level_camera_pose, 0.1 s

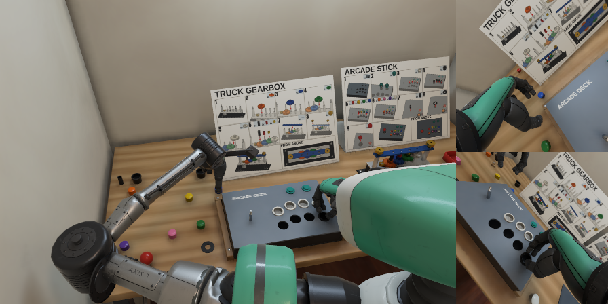R 250 717 618, -3 100 4, -51 -5 86, 12, tips 15 34 123, 23 61 125, 6 61 124, -10 40 61, -21 40 55. L -42 676 705, 0 100 -1, 1 -1 -100, 48, tips 15 -15 124, 24 -78 126, 6 -78 125, -9 -40 66, -21 -39 60. Base. Camera 789, -1 63 78, 100 2 0
R563679405497600504449495586012t500500500i500500500m500500500r500500500l500500500 L490669426500600499501499400048t500500500i500500500m500500500r500500500l500500500 B500500500

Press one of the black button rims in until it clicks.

R563669405497600504449495586039t500485501i500512501m500514501r500500504l500500501 L485673436499600499506499400047m500499500
